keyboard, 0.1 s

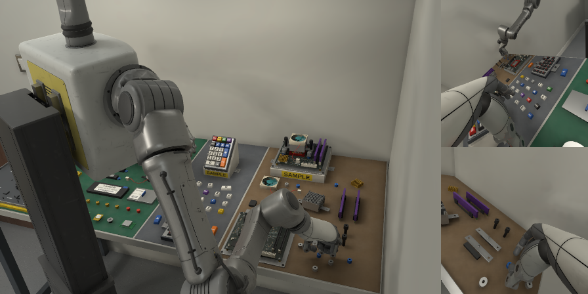R 219 854 849, 3 98 17, 100 -2 -9, 9, tips 17 32 122, 18 69 124, 7 47 80, -11 44 72. L -214 747 1274, 0 100 0, -76 0 65, 104, tips 9 10 133, 25 -112 135, 7 -113 135, -11 -113 131. Base. Camera 880, -4 51 86, 100 7 0

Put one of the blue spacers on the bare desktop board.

R> f1 x1
